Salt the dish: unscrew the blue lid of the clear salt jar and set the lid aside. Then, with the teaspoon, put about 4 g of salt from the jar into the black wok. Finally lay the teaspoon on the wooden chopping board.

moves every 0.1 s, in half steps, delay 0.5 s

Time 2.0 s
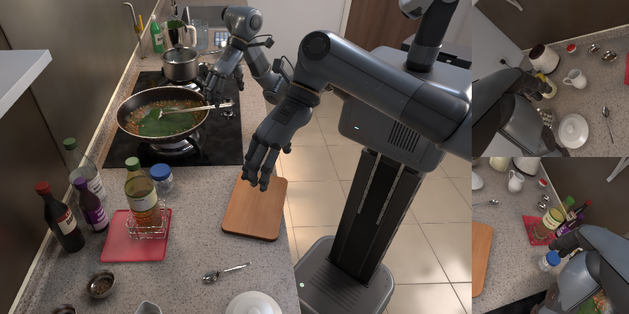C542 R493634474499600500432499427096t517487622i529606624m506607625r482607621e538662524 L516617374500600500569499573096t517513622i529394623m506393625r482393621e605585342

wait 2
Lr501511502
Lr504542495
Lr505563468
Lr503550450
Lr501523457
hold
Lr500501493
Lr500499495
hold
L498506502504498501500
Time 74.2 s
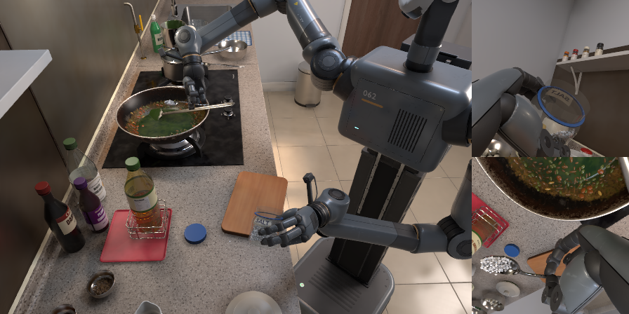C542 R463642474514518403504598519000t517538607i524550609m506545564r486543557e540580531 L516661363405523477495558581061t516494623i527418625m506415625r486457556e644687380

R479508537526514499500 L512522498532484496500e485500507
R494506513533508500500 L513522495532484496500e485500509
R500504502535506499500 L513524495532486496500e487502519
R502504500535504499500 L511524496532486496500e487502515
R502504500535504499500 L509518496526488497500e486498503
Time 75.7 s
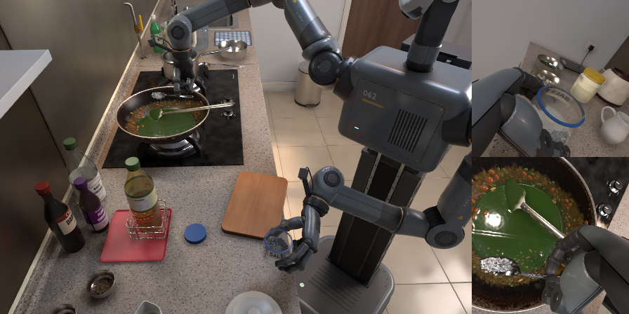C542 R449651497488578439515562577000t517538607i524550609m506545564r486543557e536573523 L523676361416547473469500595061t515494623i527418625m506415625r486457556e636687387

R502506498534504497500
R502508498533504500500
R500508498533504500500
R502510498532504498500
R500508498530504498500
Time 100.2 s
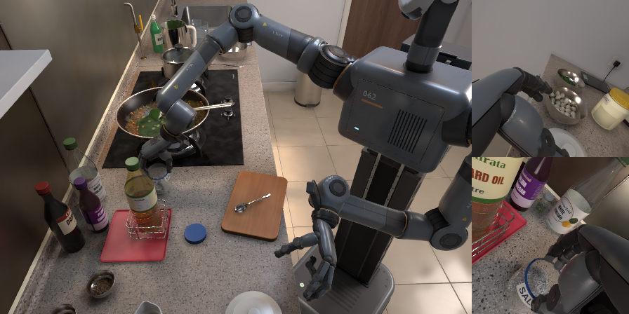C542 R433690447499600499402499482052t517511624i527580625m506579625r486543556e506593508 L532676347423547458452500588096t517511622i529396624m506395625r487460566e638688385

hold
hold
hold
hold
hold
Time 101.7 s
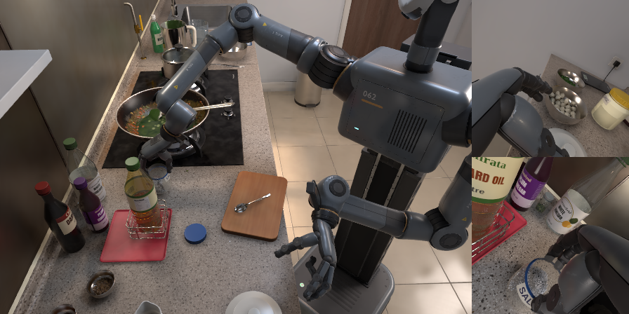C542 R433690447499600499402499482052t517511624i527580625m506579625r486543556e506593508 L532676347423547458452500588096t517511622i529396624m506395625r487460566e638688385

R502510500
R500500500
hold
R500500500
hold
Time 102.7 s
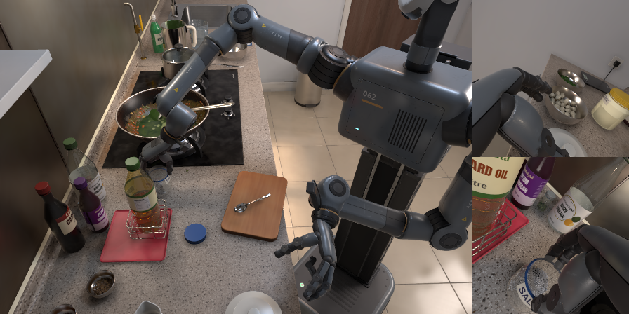C542 R433692447499600499402499482052t517511624i527580625m506579625r486543556e505594507 L532676347423547458452500588096t517511622i529396624m506395625r487460566e638688385

hold
hold
hold
hold
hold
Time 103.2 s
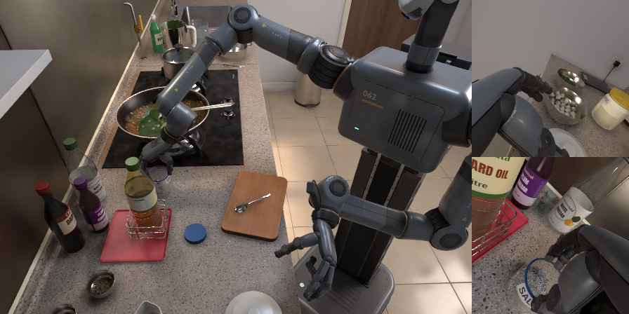C542 R433692447499600499402499482052t517511624i527580625m506579625r486543556e505594507 L532676347423547458452500588096t517511622i529396624m506395625r487460566e638688385

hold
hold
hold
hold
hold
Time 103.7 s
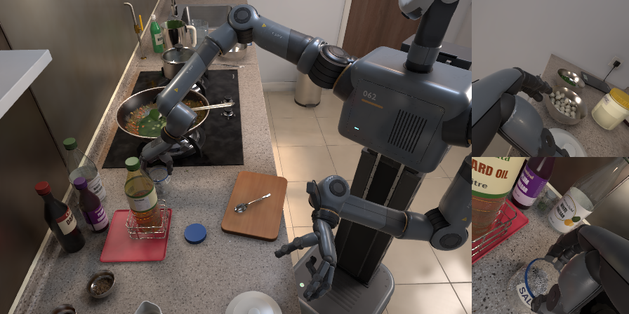C542 R433692447499600499402499482052t517511624i527580625m506579625r486543556e505594507 L532676347423547458452500588096t517511622i529396624m506395625r487460566e638688385

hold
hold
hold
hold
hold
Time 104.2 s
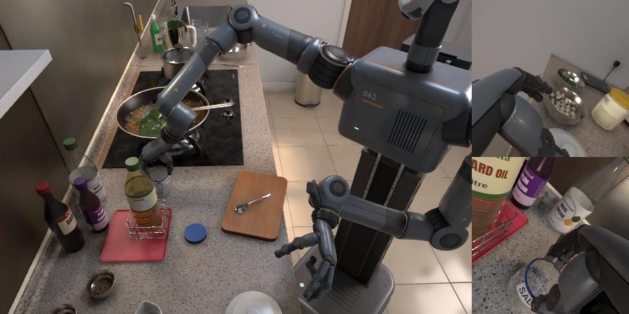C542 R433692447499600499402499482052t517511624i527580625m506579625r486543556e505594507 L532676347423547458452500588096t517511622i529396624m506395625r487460566e638688385

Rt503524496i499488498m500488497
Rt500504500i500498500m500498500
Rt500499500i500501500m500501500
Rt500499500i500501500m500502500
Rt500499500i500502500m500502500
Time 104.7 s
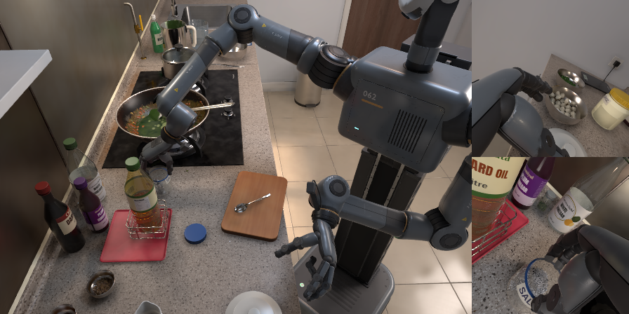C542 R433692447499600499402499482053t517511624i527580625m506579625r486543556e505594507 L532676347423547458452500588096t517511622i529396624m506395625r487460566e638688385

Rt500499500i500502500m500503500
Rt500494500i501507500m500507500r500499503
Rt500491499i501512500m500512500r500499505
Rt500488500i501514500m500515500r500499505
Rt500492500i501509500m500510500r500499505
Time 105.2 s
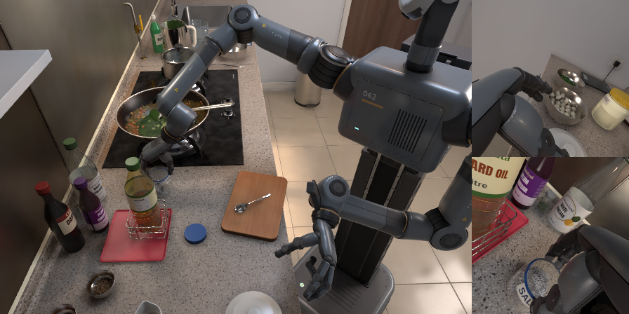C542 R433692447499600499402499482058t517508624i527583625m506581625r486543556e505594507 L532676347423547458452500588096t517511622i529396624m506395625r487460566e638688385

Ri500503500r500499505
Rr500499504
hold
Rt500501500
Rr500500501
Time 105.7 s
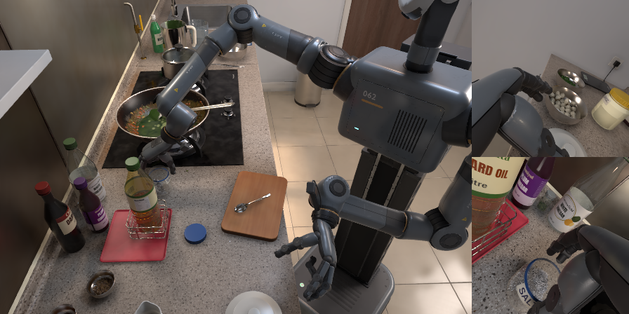C542 R433692447499600499402499482087t517495624i528599625m506598625r487541563e505594507 L532676347423547458452500588096t517511622i529396624m506395625r487460566e638688385

hold
R500490500
R500470500
R504446499
R511424496
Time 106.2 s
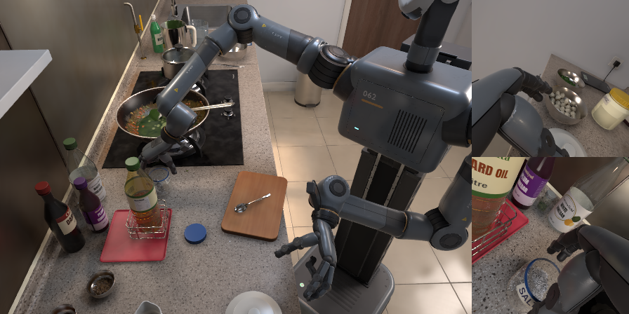C542 R433692447499600499402499482086t517496624i528598625m506598625r487540566e505594507 L532676347423547458452500588096t517511622i529396624m506395625r487460566e638688385

R525416493
R544418487
R562426484
R570432480
R571434480
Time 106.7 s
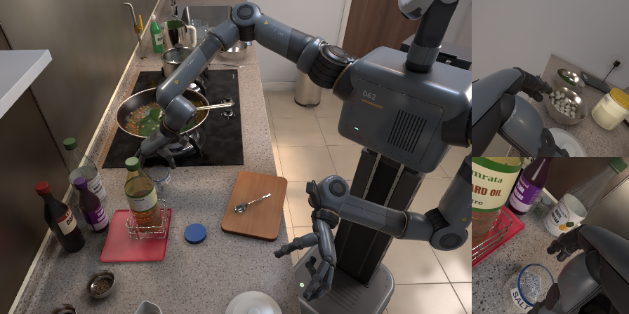C542 R434681446499600499402499482086t517496624i528598625m506598625r487540567e509593512 L532676347423547458452500588096t517511622i529396624m506395625r487460566e638688385

R566440483
R558448485
R544460487
R531472492
hold
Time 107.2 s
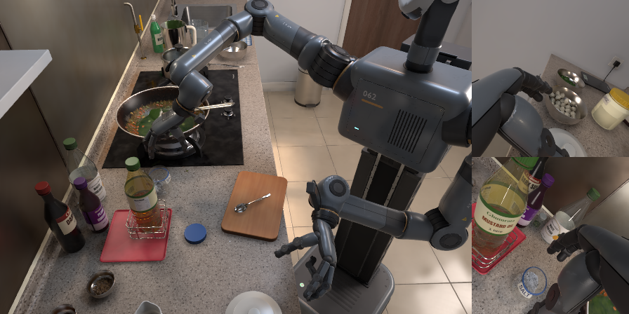C542 R452659442499600499402498481086t517496624i528598625m506598625r487540567e519594523 L532676347423547458452500588096t517511622i529396624m506395625r487460566e638688385

hold
R500500498
hold
R500500500
hold
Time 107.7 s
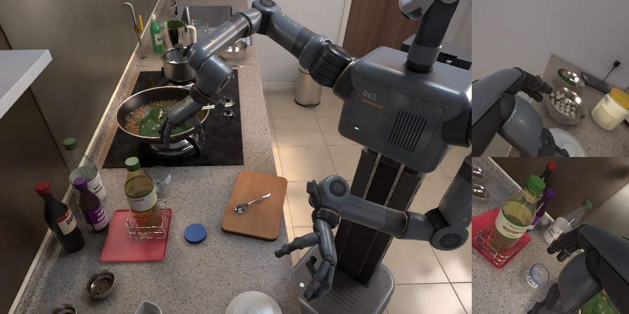C542 R461652440499600499402499481086t517496624i528598625m506598625r487540567e522595526 L532676347423547458452500588096t517511622i529396624m506395625r487460566e638688385

hold
hold
hold
hold
hold
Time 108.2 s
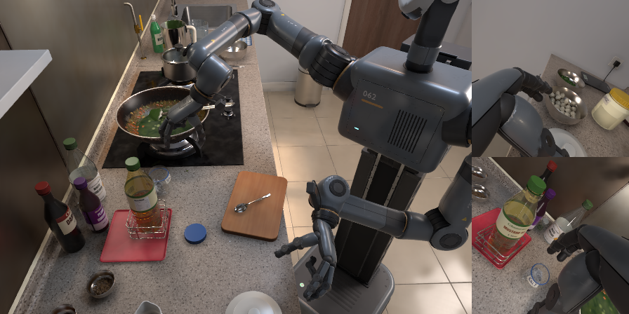C542 R461652440499600500402499481086t517496624i528598625m506598625r487540567e522595526 L532676347423547458452500588096t517511622i529396624m506395625r487460566e638688385

hold
hold
hold
hold
hold
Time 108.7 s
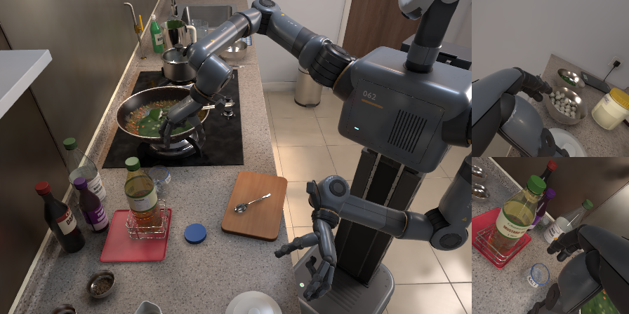C542 R461652440499600499402499481086t517496624i528598625m506598625r487540567e522595526 L532676347423547458452500588096t517511622i529396624m506395625r487460566e638688385

hold
hold
hold
hold
hold
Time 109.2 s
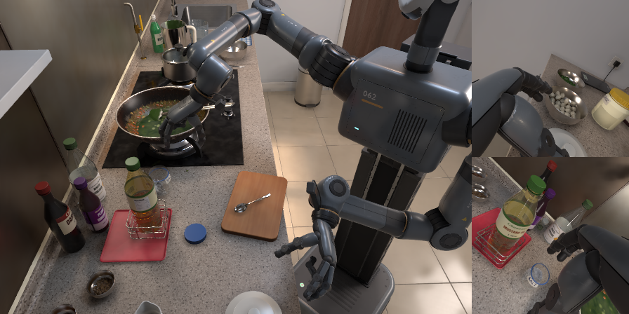C542 R461652440499600499402499481086t517496624i528598625m506598625r487540567e522595526 L532676347423547458452500588096t517511622i529396624m506395625r487460566e638688385

hold
hold
hold
hold
hold
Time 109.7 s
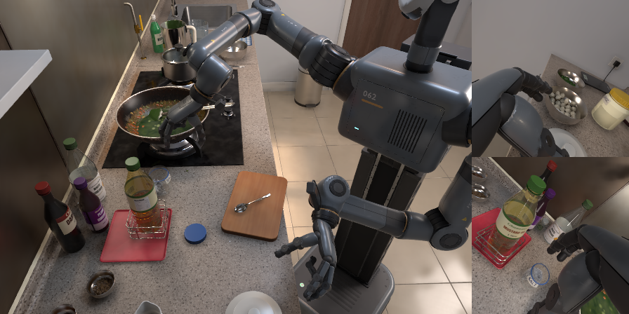C542 R461652440499600499402499481086t517496624i528598625m506598625r487540567e522595526 L532676347423547458452500588096t517511622i529396624m506395625r487460566e638688385

hold
hold
hold
hold
hold
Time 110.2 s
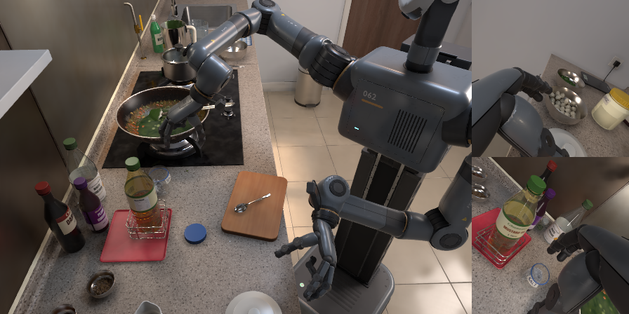C542 R461652440499600499402499481086t517496624i528598625m506598625r487540567e522595526 L532676347423547458452500588096t517511622i529396624m506395625r487460566e638688385

hold
hold
hold
hold
hold
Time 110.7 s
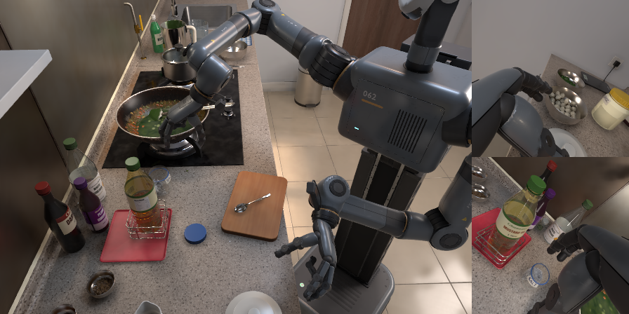C542 R461652440499600499402499481086t517496624i528598625m506598625r487540567e522595526 L532676347423547458452500588096t517511622i529396624m506395625r487460566e638688385

hold
hold
hold
hold
hold
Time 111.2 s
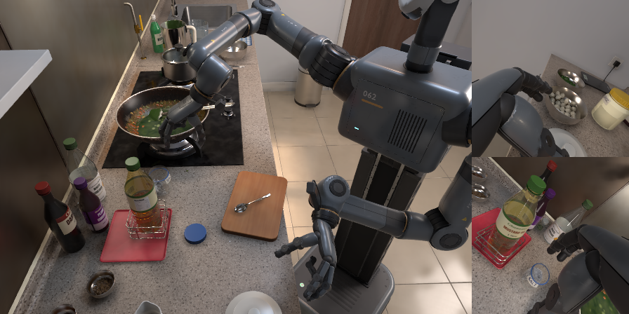C542 R461652440499600499402499481086t517496624i528598625m506598625r487540567e522595526 L532676347423547458452500588096t517511622i529396624m506395625r487460566e638688385

hold
hold
hold
hold
hold
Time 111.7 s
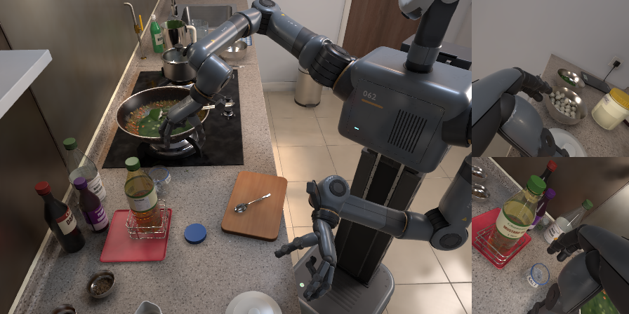C542 R461652440499600499402499481086t517496624i528598625m506598625r487540567e522595526 L532676347423547458452500588096t517511622i529396624m506395625r487460566e638688385

hold
hold
hold
hold
hold
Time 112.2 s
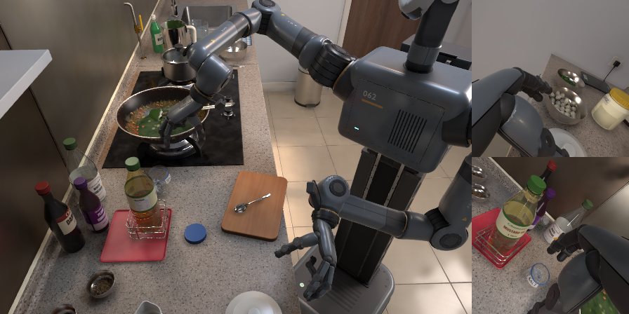C542 R461652440499600499402499481086t517496624i528598625m506598625r487540567e522595526 L532676347423547458452500588096t517511622i529396624m506395625r487460566e638688385

hold
hold
hold
hold
hold
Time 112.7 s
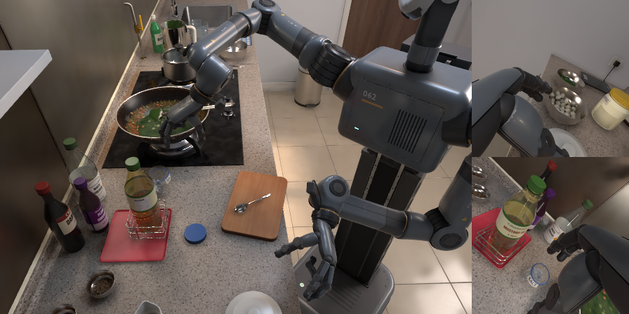C542 R461652440499600499402499481086t517496624i528598625m506598625r487540567e522595526 L532676347423547458452500588096t517511622i529396624m506395625r487460566e638688385

hold
hold
hold
hold
hold
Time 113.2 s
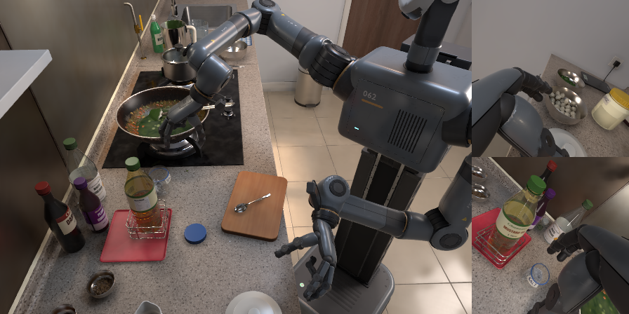C542 R461652440499600499402499481086t517496624i528598625m506598625r487540567e522595526 L532676347423547458452500588096t517511622i529396624m506395625r487460566e638688385

hold
hold
hold
hold
hold
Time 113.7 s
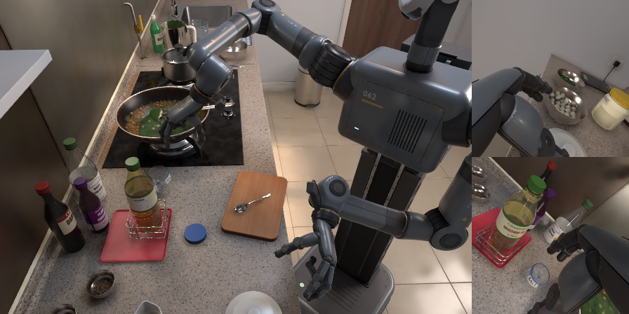C542 R461652440499600499402499481086t517496624i528598625m506598625r487540567e522595526 L532676347423547458452500588096t517511622i529396624m506395625r487460566e638688385

hold
hold
hold
hold
hold
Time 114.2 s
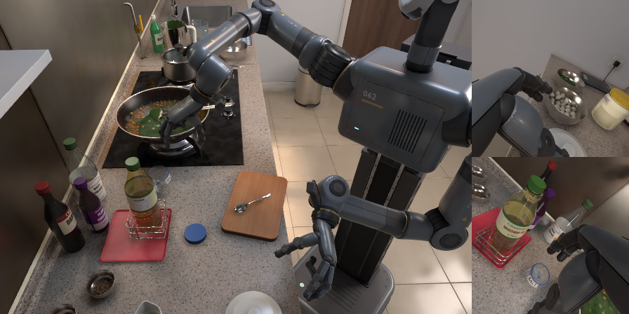C542 R461652440499600499402499481086t517496624i528598625m506598625r487540567e522595526 L532676347423547458452500588096t517511622i529396624m506395625r487460566e638688385

done
